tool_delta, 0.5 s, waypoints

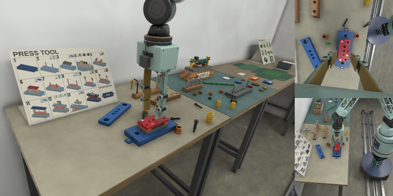R 55 333 632, 5 100 2, 64 -1 -77, 59. Base. Camera 1292, 4 42 91, 99 -10 0

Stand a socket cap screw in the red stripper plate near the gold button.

R617486533486563532470 B500500500
